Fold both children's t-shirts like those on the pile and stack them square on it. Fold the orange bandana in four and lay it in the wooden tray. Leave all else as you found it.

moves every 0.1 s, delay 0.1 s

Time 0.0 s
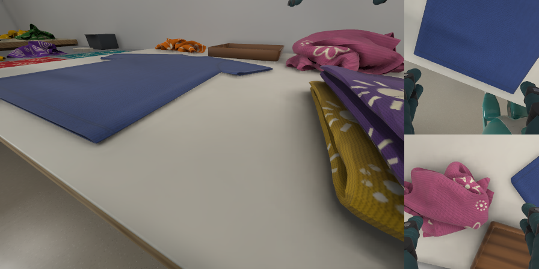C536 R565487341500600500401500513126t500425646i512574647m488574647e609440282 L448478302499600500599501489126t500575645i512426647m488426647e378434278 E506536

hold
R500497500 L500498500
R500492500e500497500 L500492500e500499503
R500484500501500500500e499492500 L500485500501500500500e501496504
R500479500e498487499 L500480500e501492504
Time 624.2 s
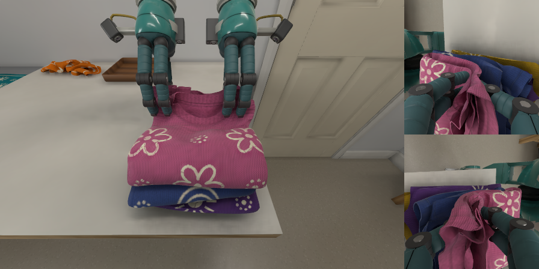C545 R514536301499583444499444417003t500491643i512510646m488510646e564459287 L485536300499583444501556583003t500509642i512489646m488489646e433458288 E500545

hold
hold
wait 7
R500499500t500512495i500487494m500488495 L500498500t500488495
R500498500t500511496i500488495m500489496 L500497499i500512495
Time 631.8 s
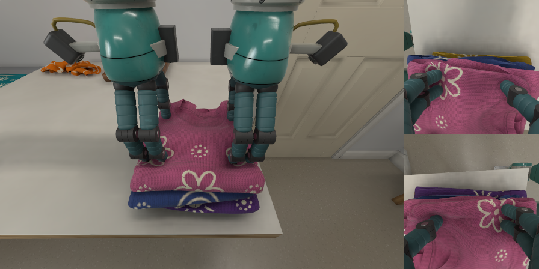C545 R514540291500600498499498400077t500453646i512547646m488547647e570433281 L485540289501600498501502600077t500547646i512453647m488453647e426434282 E500545

R500474500i500499500 L500473500i500501500
R499470500t500504500i500496500m500497500e505480490 L500469500t500496500i500504500m500503500
R499474500500499500500t500508500i500493501m500494500 L501474500t500492500i500507500m500507500
R499479502501496500500t500501500i500498501m500498500 L500480502501504501500t500499500i500501500m500502500
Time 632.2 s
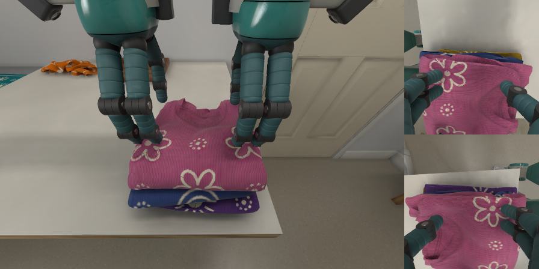C545 R514529291500600499499499400072t500456646i512544646m488544647e573426277 L485528289501600498501502600071t500544646i512456647m488456647e423428278 E500545

R501485504502493499500t500504500i500495500m500495500 L500486504502508501500t500496500i500504500m500504500
R501488507503490499500t500498500i500501500m500501500 L500488508503510501500t500502500i500499500m500499500
R501489511504488499500t500501500i500499500m500499500 L499489512504511501500t500500499i500501500m500501500
R502488516504487499500 L497489516505512502500
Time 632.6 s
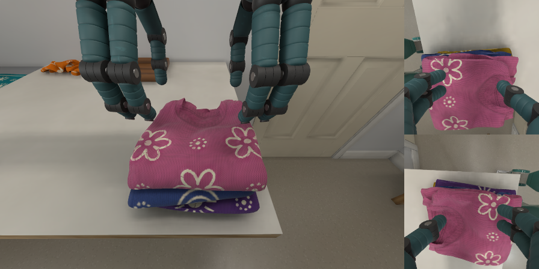C545 R515523293501600502511502401068t500457646i512542647m488542647e574424276 L485523292499600502513498599068t500543646i512458647m488458647e422425277 E500545

R503489520504487498500 L497489521505514502500
R504490525505486498500t500505500i500496500m500496500 L497490527504515502500t500495500i500504500m500504500e499498499
R504491530505485499500t500503500i500497500m500497500 L496492531504515502500t500496501i500503500m500503500e499500500
R504491534505484499500t500504500i500497500m500497500 L495493535505516502500t500495500i500503500m500503500
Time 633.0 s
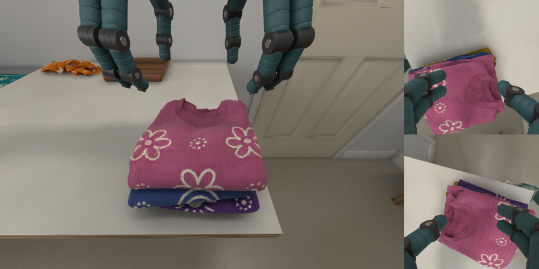C545 R516518303502600509532508406064t500459646i512540647m488541647e575423275 L483518302498600509534493594065t500541645i512460647m488459647e422424276 E500545

R504492536505483498500t500510498i500492499m500492499 L495493537506516502500t500490499i500508499m500508499
R504495536505483498500t500502500i500498500m500499500 L495495538506517501500t500498500i500502500m500502500
R504497536506483498500t500507499i500494499m500494499 L496497538506518502500t500493499i500506499m500506499
R503498535507483497500t500499501i500499501m500498501e497505503 L497498536506517504500t500501501i500501501m500501501
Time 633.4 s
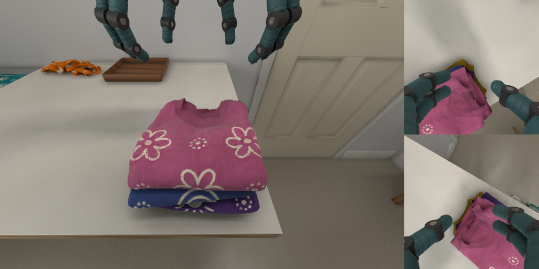C545 R518515319502599517555513417054t500465645i512535646m488536646e577426276 L482515319499599517557486581053t500535645i512464646m488464646e421427277 E500545

R502499532506483496500t500501500i500498500m500497500e493505504 L498499533507517505500t500499500i500503500m500503500
R502500531507483494500t500503500i500497500m500498500 L499500532507517506500t500497500i500502500m500502500
R502501531507484494500t500500501i500499500m500499500 L499501531507516506500t500499500i500502500
R502501530507484494500t500504500i500497500m500497500 L499501530507515506500t500496500i500503500m500503500
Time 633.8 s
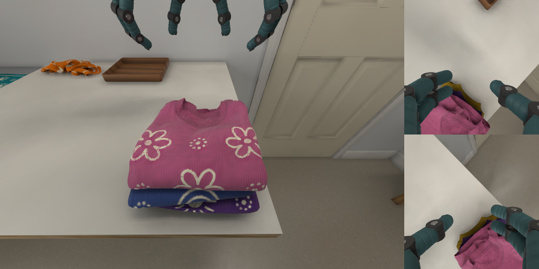C545 R520515334503596527575516436048t500467645i512533646m488533646e575429278 L481515334498596527577484562048t500532645i512467646m488467646e423431280 E500545

R502501530507485494500t500501500 L498501530507515507500t500499500
R502501529507485494500t500505499i500496500m500497500 L499501529507515507500t500495500i500503500m500503500
R501502527506486494500t500501500i500498500 L499501527506514506500t500500501
R501502526506487494500t500504500i500498500m500498500 L499502526506513505500t500497500i500502500m500502500e508506503
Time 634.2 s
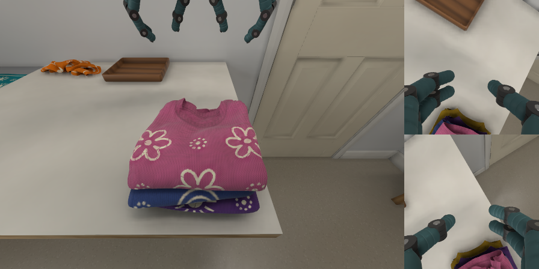C545 R521515348505592538590512459042t500471645i512530647m488530646e571434281 L481516349496592538591488539042t500529645i512470646m488470646e428436283 E500545

R501502525506487495500t500499500i500499500m500500501 L499502525506513505500t500501500i500500501m500500501
R502503524505488496500m500499500 L499501523505512505500i500501500m500501500
R501504522505489496500t500499500 L499503522505511505500t500499500i500500501m500500501
R500503521505490496500t500504499i500497499m500497499 L499503521505510504500t500496499i500503499m500503499
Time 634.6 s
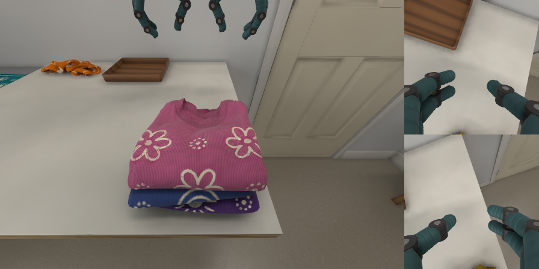C545 R521516359504589546597508478042t500470645i512529647m488529647e569439283 L481517360497589546598492520042t500529645i512471647m488471647e431439284 E500545

R501503520504491496500t500502500i500498500m500497500 L499503519504509504500t500499500i500502500m500502500
R500503518504491496500t500505499i500496499m500496499 L500503518504509504500t500496499i500504499m500504499
R500503517504491496500t500500501i500499501m500498501 L500503517504509504500t500501500i500500501m500500501
R501503517504492497500t500503500i500497500m500497500 L500503516504508504500t500497500i500502500m500502500
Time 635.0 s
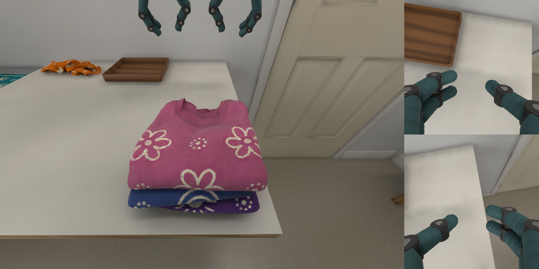C545 R522518367503586551599503490035t500474645i512526646m488526646e567442284 L481518367499586551600497508036t500526645i512473646m488473646e433442285 E500545

R501503516504493497500t500499501i500500501m500500501 L499503515504507503500t500501501i500501500m500501500
R500502509502495498500 L500502509i500501500m500501500
Ri500501500m500501500 L500501503501502500500
R500499500t500499500
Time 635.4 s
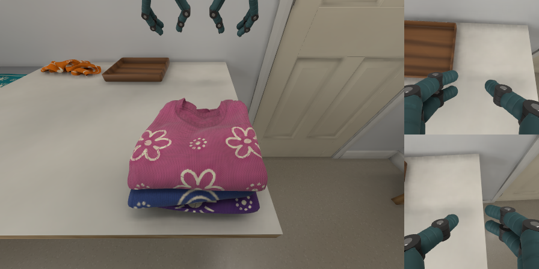C545 R522519372501584554600499499035t500474646i512526647m488526647e565446285 L481519372501584554600500499036t500527646i512474647m488474647e434446286 E500545

L500500500500500500500
hold
hold
hold
B500501500
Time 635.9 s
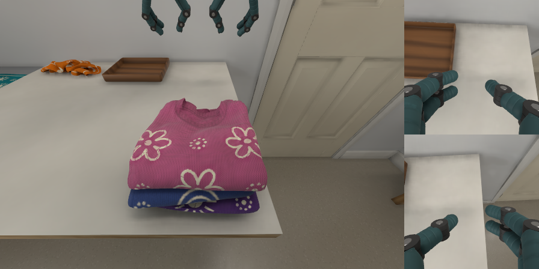C545 R522519372501584554600499499036t500473645i512526647m488526647e565446285 L481519372501584554600500499036t500527646i512474647m488474647e434446286 E500545

B501503500
B501506500
B501509500
B501511500
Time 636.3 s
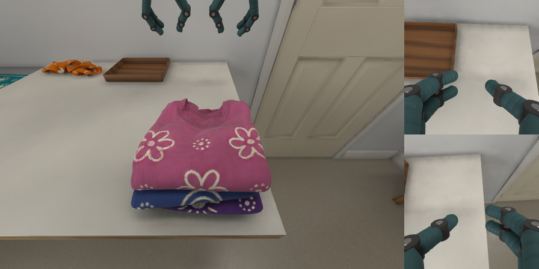C545 R522519372501584554600500499036t500473645i512526647m488526647e565446285 L481519372501584554600500499036t500527646i512474647m488474647e434446286 E500545

B501513500
B502516500
B502518500
B502520500
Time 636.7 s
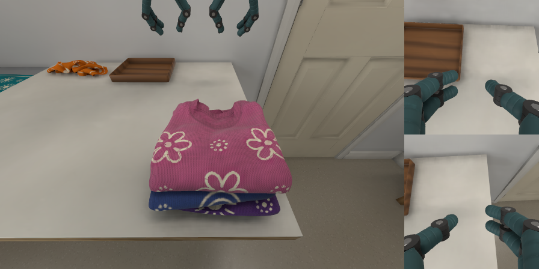C545 R522519372501584554600500499036t500473645i512526647m488526647e565445285 L481519372501584555600500499036t500527646i512474647m488474647e434446286 E500545

B503523500
B503525500
B503526500
B503528500
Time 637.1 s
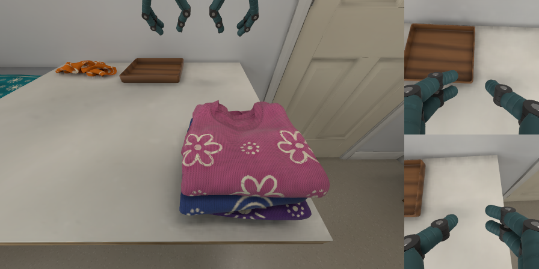C545 R522519372501584554600499499036t500473645i512526647m488526647e567445285 L481519372501584554600500499036t500527646i512474647m488474647e436446286 E500545

B504530500
B504532500
B504533500
B504534500
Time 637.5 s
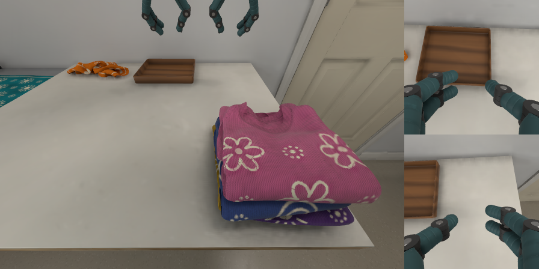C545 R522519372501584554600499499036t500473645i512526647m488526647e565446285 L481519372501584554600500499036t500527646i512474647m488474647e434446286 E500545

B504535500
B504536500
B504537500
B504538500
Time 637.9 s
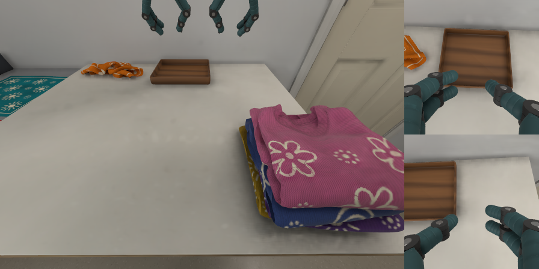C545 R522519372501584554600499499036t500473645i512526647m488526647e565445285 L481519372501584554600500499036t500527646i512474647m488474647e434446286 E500545

B504539499
B505539499
B505539500
B504539500
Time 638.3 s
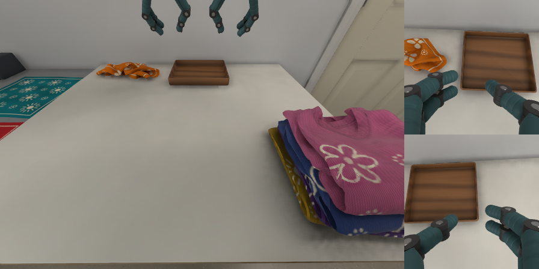C545 R522519372501584554600499499036t500473645i512526647m488526647e565446285 L481519372501584554600500499036t500527646i512474647m488474647e434446286 E500545

B504540500
B505539500
B505538500
B504538500
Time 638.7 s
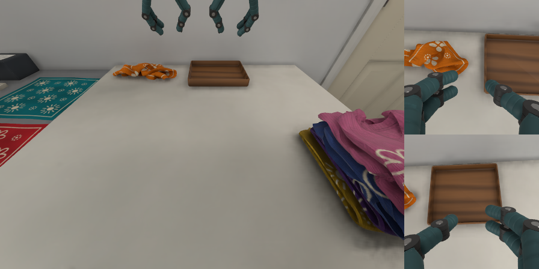C545 R522518372501584554600499499036t500473645i512526647m488526647e568446285 L481519372501584555600500499036t500527646i512474647m488474647e437446286 E500545

B504538500
B504537500
B504535500
B504534500
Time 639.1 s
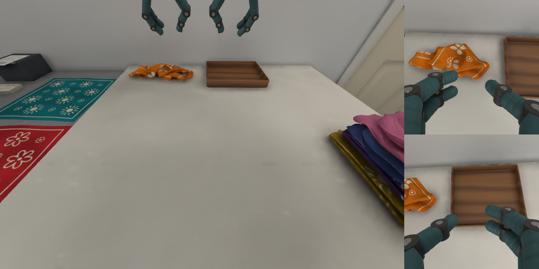C545 R522518372501584554600499499036t500473645i512526647m488526647e568445285 L481519372501584555600500499036t500527646i512474647m488474647e436446286 E500545

B504533500
B504531500
R500500500 B503529500
B503528500
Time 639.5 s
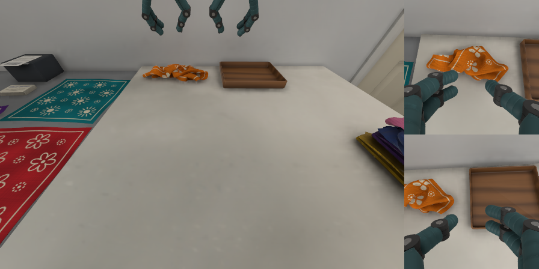C545 R522519372501584554600499499036t500473645i512526647m488526647e567446285 L481519372501584554600500499036t500527646i512474647m488474647e436446286 E500545

B503527500
B503524500
B503522500
B502520500
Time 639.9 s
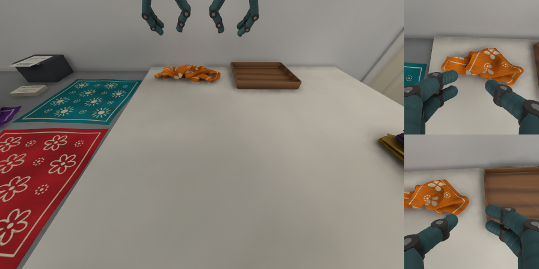C545 R522519372501584554600499499036t500473645i512526647m488526647e566446285 L481519372501584554600500499036t500527646i512474647m488474647e434446286 E500545

B502518500
B502516500
B501513500
B501511500
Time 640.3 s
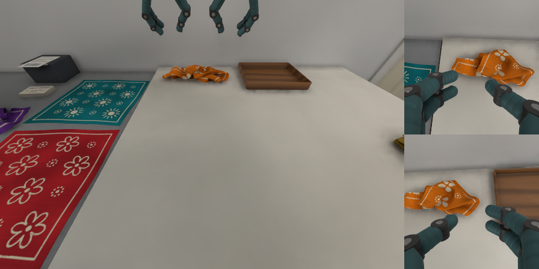C545 R522519372501584554600499499036t500473645i512526647m488526647e566446285 L481519372501584554600500499036t500527646i512474647m488474647e435446286 E500545

L501500499 B501509500
B501506500
B501503500
hold
